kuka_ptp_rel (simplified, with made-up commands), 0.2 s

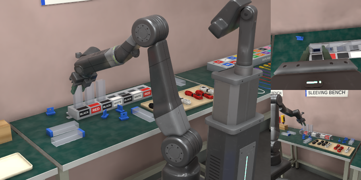R joints -17 25 86 -17 35 28, 651 75 126, 59 0 -81, 1 -100 0, 40. Torso joints 227. Base. Camera -789 907 739, 73 -59 -35, -63 -77 -1

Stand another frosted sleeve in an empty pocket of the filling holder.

GRIP(54.8)
